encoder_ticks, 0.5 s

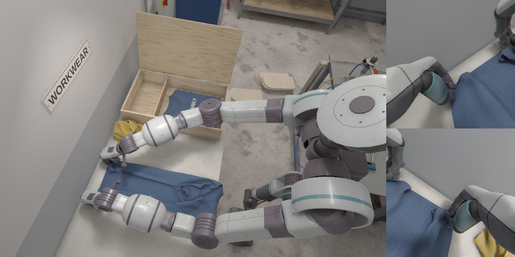R joints 74 8 -75 44 38 -48 45, 944 9 871, 5 1 -100, 100 6 5, 7, tips 22 47 152, 29 75 154, 6 75 155. L joints 55 11 -16 53 16 -57 3, 940 237 871, 5 1 -100, -100 5 -5, 4, tips 22 -47 151, 30 -71 153, 6 -73 154. Torso joints 559. Base. Camera 460 500 2146, 5 -54 -84, -98 -19 6
2889,2139,1200,2553,2475,1501,2554,7,22,47,152,29,75,154,6,75,155,2674,2174,1870,2653,2234,1398,2088,4,22,-47,151,30,-71,153,6,-73,154,559,0,0,2048

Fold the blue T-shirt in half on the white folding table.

2890,2140,1199,2557,2472,1499,2558,0,24,63,146,30,61,150,6,67,151,2675,2174,1870,2653,2234,1401,2087,0,25,-72,141,29,-55,147,6,-64,150,558,0,0,2048
